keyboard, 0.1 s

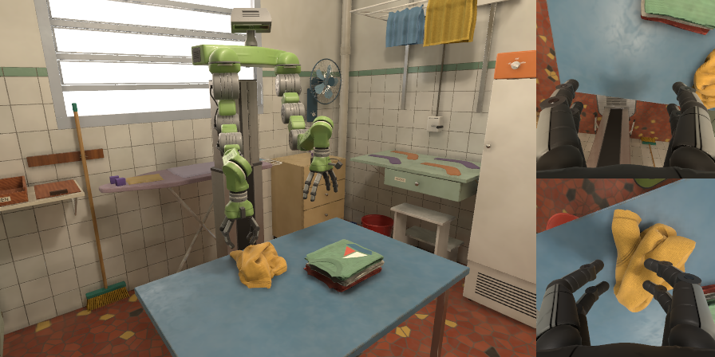R -107 499 1040, 0 100 1, 94 0 35, 56, tips 18 -38 147, 18 34 147, -18 34 147, -18 -34 147. L 199 400 1248, 0 100 0, -72 0 -69, 126, tips 18 74 147, 18 -74 147, -18 -74 147, -18 74 147. Base. Camera 599, -1 26 97, 100 2 0

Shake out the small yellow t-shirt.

R> d1 f5 s5 e1 x24 thumb 0 14 -3 index 0 -15 -5 middle 0 -15 -5 ring 0 15 -5
